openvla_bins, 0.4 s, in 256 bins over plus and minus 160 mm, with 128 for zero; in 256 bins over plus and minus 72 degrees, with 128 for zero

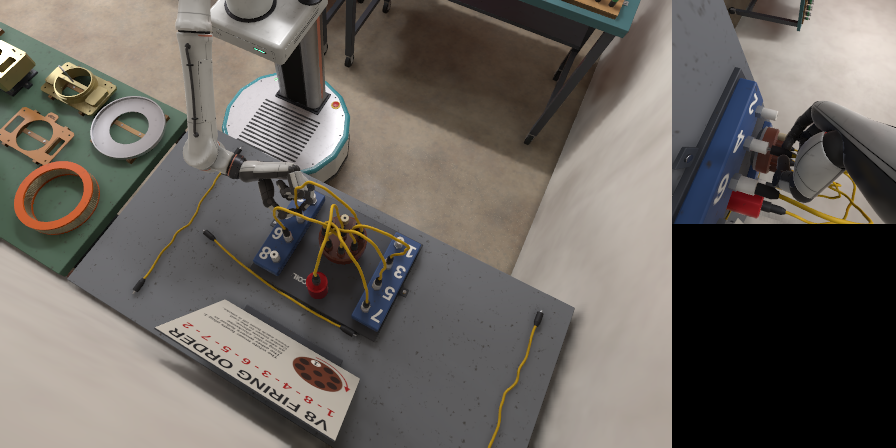R -94 -27 1096, 50 86 11, 86 -51 10, 1, tips 24 51 153, 26 82 156, 9 64 89, -14 61 79, -31 59 72. Base. Camera 1129, -1 -37 -93

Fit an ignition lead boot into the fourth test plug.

127 128 128 127 129 128 0 128 128 128 128 128 128 128 128 128 128 128 128 128 128 128 128 128 128
